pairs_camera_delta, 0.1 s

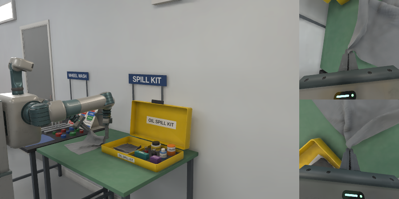R -350 309 2026, -2 98 19, -5 -19 98, 3. L -514 288 2181, 68 66 33, -32 67 -67, 2. Base. Camera 697, -1 -99 -16

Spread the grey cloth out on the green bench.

R: position x=+18 y=+24 z=+23 rotation rx=+0.2 ry=+0.1 rz=-0.3 grip=-1 | L: position x=+18 y=+20 z=+24 rotation rx=+1.2 ry=-0.9 rz=-1.1 grip=-2 | base forward=+0 left=+0 turn_left=+0.0
